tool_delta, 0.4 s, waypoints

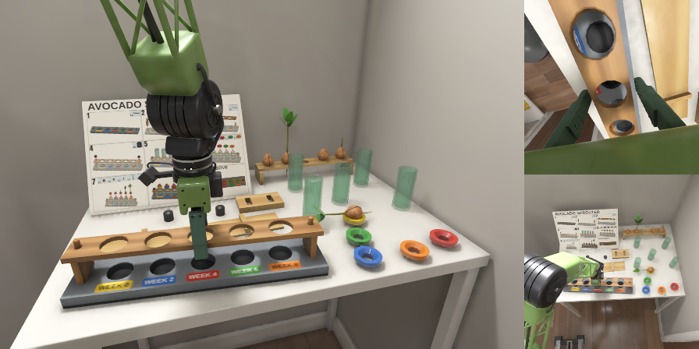R -115 332 461, 0 100 0, -17 0 99, 74. Base. Camera 402, 0 40 92, 100 1 0

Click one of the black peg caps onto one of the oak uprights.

R493536466500500498489 B500500500
